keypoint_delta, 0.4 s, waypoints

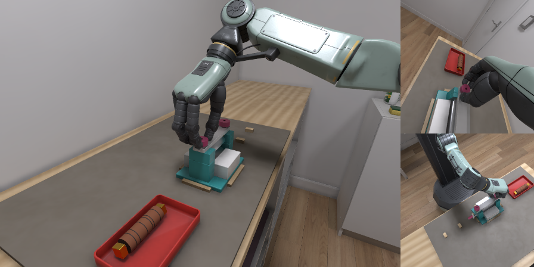R 8 208 446, 1 100 0, -73 0 -68, 21, tips 18 35 148, 31 75 150, 8 75 149, -13 48 73. Camera 334, 1 41 91, 100 -2 0

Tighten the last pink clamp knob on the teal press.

R500500499495501475503500525t504516495i498492498m500495498r500502496
